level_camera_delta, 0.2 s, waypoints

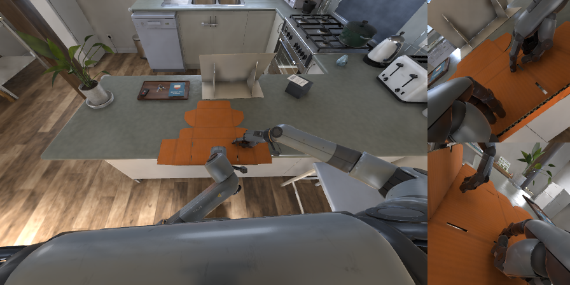R 167 652 399, -19 98 8, -90 -21 38, 0, tips 36 77 94, 30 110 120, 6 40 65, -13 37 59. L 33 613 287, 1 100 1, 1 1 -100, 39, tips 16 -14 124, 26 -69 125, 6 -71 125, -15 -71 121. Base. Head -4 57. Camera 650, 0 84 54, 100 0 0

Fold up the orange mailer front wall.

R505512496498499495500t500500500i498480505m500500500r500500500 L501504499500500500495t500499500i499506500m500505500r500505500 B500500500
